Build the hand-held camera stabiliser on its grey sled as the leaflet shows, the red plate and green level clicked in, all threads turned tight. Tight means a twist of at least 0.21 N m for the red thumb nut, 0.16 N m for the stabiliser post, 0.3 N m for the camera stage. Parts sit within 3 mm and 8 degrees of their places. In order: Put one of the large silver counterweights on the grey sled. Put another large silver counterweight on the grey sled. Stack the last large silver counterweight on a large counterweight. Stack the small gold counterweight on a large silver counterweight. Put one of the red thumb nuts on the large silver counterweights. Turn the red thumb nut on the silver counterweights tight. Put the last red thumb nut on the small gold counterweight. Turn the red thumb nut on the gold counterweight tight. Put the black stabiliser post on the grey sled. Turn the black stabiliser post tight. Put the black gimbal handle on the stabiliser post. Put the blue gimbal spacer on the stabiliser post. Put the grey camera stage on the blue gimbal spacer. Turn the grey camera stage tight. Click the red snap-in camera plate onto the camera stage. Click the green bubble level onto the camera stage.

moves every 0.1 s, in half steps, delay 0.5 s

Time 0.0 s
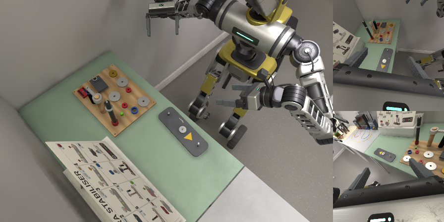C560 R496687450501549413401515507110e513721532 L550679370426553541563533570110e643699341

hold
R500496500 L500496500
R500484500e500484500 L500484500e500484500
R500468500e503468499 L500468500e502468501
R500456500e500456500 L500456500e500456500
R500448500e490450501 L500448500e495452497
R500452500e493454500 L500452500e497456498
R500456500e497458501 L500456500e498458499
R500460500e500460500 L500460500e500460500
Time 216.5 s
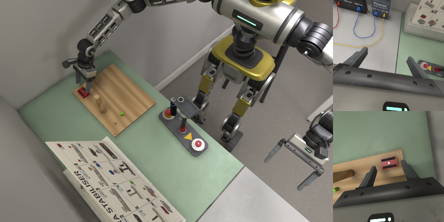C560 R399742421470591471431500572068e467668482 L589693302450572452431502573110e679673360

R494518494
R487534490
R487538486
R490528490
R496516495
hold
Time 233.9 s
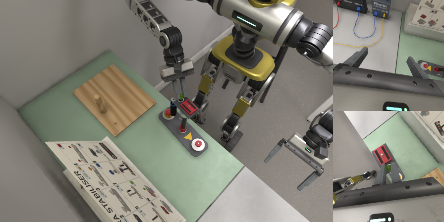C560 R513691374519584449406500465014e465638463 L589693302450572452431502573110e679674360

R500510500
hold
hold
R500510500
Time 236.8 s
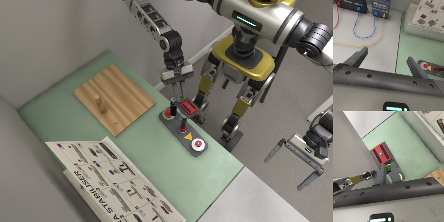C560 R513695374519584449406500465021e464640462 L589693302450572452431502573110e679674360

hold
R502502501
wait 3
R496484516500496500540
R491470536500492500500
R485472563502486501500
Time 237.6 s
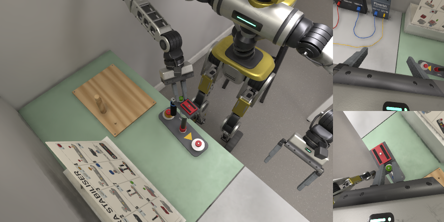C560 R513695374519584449406500465020e464640462 L589693302450572452431501573110e679674360

R481484581503482502500
R479488589503480502500
R480490588502480501500
R482492575502482501500
R487496559502486501500
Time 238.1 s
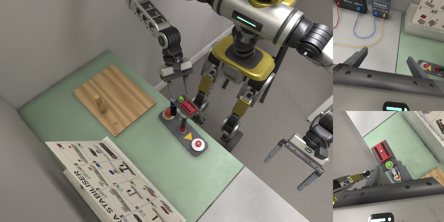C560 R512691379521584450408500461060e464639471 L589693302450572452431501573110e679674360

R491496541502490501500
R495498525
R496500511503498499500
R498500503
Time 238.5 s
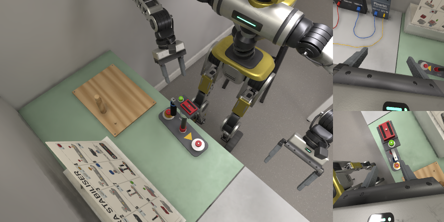C560 R507688398527585455414500449060e465642491 L589693302450572452431501573110e679674360

hold
R500500500
hold
hold
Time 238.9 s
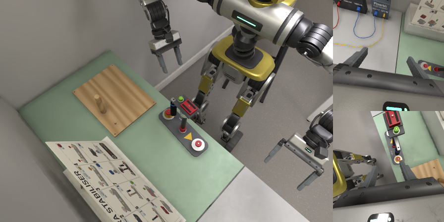C560 R506688406529585457418500443060e467643498 L589693302450572452431501573110e679674360

hold
hold
hold
hold
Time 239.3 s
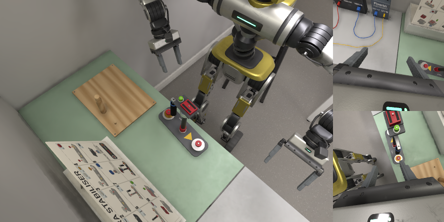C560 R505688406529586458418500443060e467643498 L589693302450572452431501573110e679674360

hold
hold
hold
hold
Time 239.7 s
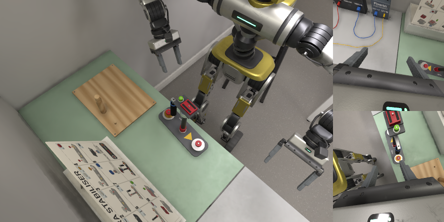C560 R505688406529586458418500443060e467643498 L589693302450572452431502573110e679674360

hold
hold
hold
hold
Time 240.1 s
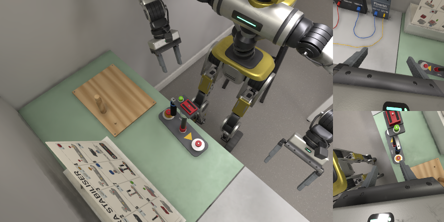C560 R505688406530586458418500443060e467643498 L589693302450572452431502573110e679674360

done
